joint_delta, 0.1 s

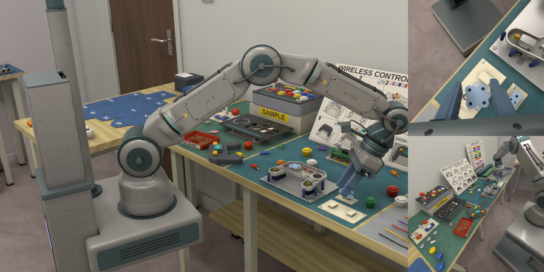R joints 23 51 -12 69 8 91 -3, 521 -259 72, -42 25 -87, 53 85 -1, 38. Torso joints 439. Base. Camera -228 -1049 649, 38 85 -37, 90 -43 -5

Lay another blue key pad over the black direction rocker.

R460476510545514481538498 B500500500
